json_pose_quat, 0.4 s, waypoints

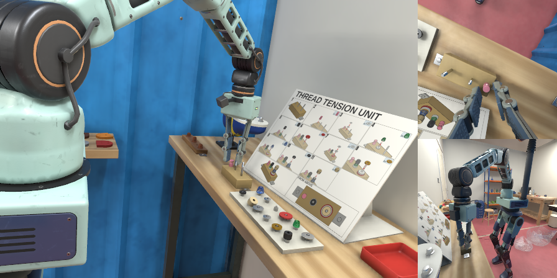R 520 423 60, 1 1 -100, -65 76 0, 25. Base. Camera 84 -463 372, 36 90 -27, 93 -33 12
{"arm": {"position": [0.520, 0.423, 0.060], "rotation": [0.005, -0.348, 0.937, 0.004], "gripper": 0.025}, "base": [0.000, 0.000, 0.000]}

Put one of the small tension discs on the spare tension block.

{"arm": {"position": [0.523, 0.401, 0.100], "rotation": [0.008, -0.227, 0.974, 0.021]}}
